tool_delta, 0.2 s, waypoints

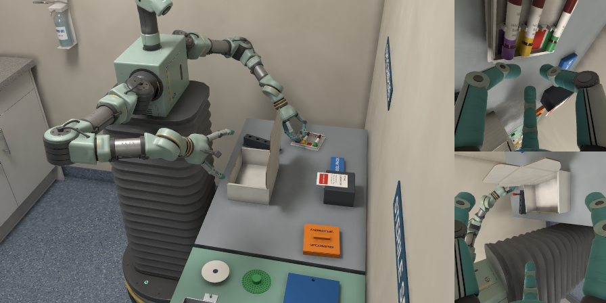R -71 851 1201, 52 57 63, -61 77 -19, 142, tips 0 -82 147, 71 41 147, -71 41 147. L 271 1137 1699, 46 77 -45, 88 -32 35, 29, tips 0 23 146, 20 -11 146, -19 -11 146. Base. Camera 1191, -2 58 82, 100 4 0

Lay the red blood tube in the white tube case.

R501500499t500500500i500500500 L492507486500500501501t500499500i500499500m500500500 B500501500
